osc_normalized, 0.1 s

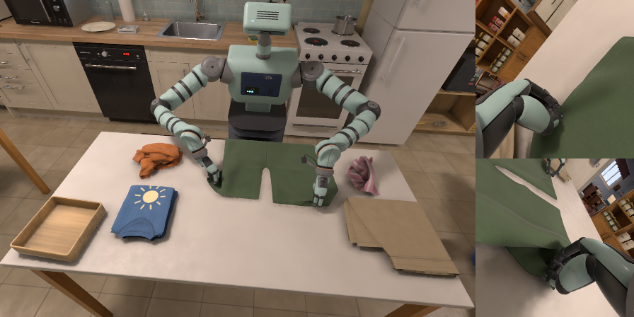R 539 -174 831, 0 0 -100, 66 75 0, 0, tips 14 37 100, 17 48 102, 4 51 102. L 612 239 832, 0 0 -100, -100 6 0, 0, tips 13 -38 100, 16 -49 103, 3 -48 102. Base. Camera 1207 -28 1610, -72 -5 -70, -9 100 2

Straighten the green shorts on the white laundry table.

[0.002, 0.003, 0.000, 0.000, 0.000, 0.000, 1.00, 0.002, 0.007, 0.002, 0.000, -0.008, -0.001, 0.000, 0.000, 0.000, -0.007, 0.000, -0.002, 0.000, 0.000, 0.000, 1.00, -0.001, -0.010, -0.005, -0.001, 0.009, -0.004, 0.000, 0.010, 0.001, 0.000, 0.000, 0.000]
